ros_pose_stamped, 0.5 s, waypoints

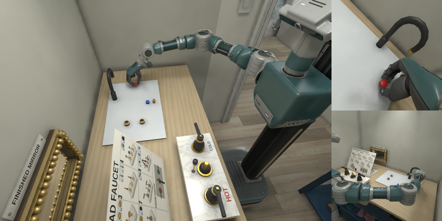R 669 -424 38, 1 1 -100, 98 19 1, 16, tips 14 29 125, 24 61 126, 6 60 125, -10 41 61, -22 40 55. Base. Camera 566 456 717, -7 -67 -74, -99 12 -2
pose: {position: {x: 0.6690, y: -0.4242, z: 0.0381}, orientation: {x: 0.637, y: 0.771, z: 0.007, w: 0.003}}
gripper: {position: 0.0163}
thumb: {thumb_x: 0.0142, thumb_y: 0.0292, thumb_z: 0.1249}
index: {index_x: 0.0238, index_y: 0.0612, index_z: 0.1259}
middle: {middle_x: 0.0060, middle_y: 0.0597, middle_z: 0.1255}
ring: {ring_x: -0.0102, ring_y: 0.0412, ring_z: 0.0608}
little: {little_x: -0.0217, little_y: 0.0403, little_z: 0.0554}
base: {forward: 0.0000, left: 0.0000, turn_left: 0.000}

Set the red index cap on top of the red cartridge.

pose: {position: {x: 0.6267, y: -0.3153, z: 0.0762}, orientation: {x: 0.622, y: 0.783, z: 0.006, w: 0.003}}
gripper: {position: 0.0014}
thumb: {thumb_x: 0.0152, thumb_y: 0.0362, thumb_z: 0.1229}
index: {index_x: 0.0228, index_y: 0.0563, index_z: 0.1249}
middle: {middle_x: 0.0058, middle_y: 0.0573, middle_z: 0.1247}
ring: {ring_x: -0.0102, ring_y: 0.0412, ring_z: 0.0603}
little: {little_x: -0.0211, little_y: 0.0406, little_z: 0.0546}
base: {forward: 0.0000, left: 0.0001, turn_left: 0.000}
